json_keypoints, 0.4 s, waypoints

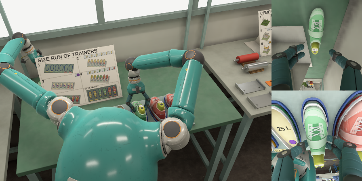R 358 -28 72, -30 -22 -93, 51 -86 4, 40, tips 0 -27 144, 12 30 146, -12 29 146. L 497 569 114, 18 -34 -92, 89 45 1, 67, tips 0 43 146, 12 -42 146, -12 -41 146. Base. Camera -509 -262 1015, 71 21 -67, 26 -97 -2
{"right": {"points": [394.1, -1.6, 184.1, 343.2, -1.9, 71.4, 373.5, -53.2, 73.6], "thumb": [0.0, -27.3, 144.2], "index": [11.5, 30.0, 146.4], "middle": [-11.5, 28.9, 146.4]}, "left": {"points": [475.6, 609.1, 224.8, 535.7, 588.1, 114.2, 457.7, 549.1, 113.6], "thumb": [0.0, 42.8, 145.5], "index": [11.5, -41.7, 146.3], "middle": [-11.5, -41.4, 146.1]}, "base": [0.0, 0.0, 0.000]}

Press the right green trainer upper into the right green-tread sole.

{"right": {"points": [392.4, -0.2, 179.1, 345.9, -8.0, 66.5, 368.8, -46.3, 68.6], "thumb": [0.0, 4.7, 130.5], "index": [11.5, 1.0, 136.7], "middle": [-11.5, 1.5, 137.3]}, "left": {"points": [471.1, 606.9, 211.5, 531.3, 586.0, 100.8, 452.9, 546.7, 100.3], "thumb": [0.0, 43.5, 145.5], "index": [11.5, -42.0, 146.3], "middle": [-11.5, -41.7, 146.2]}}
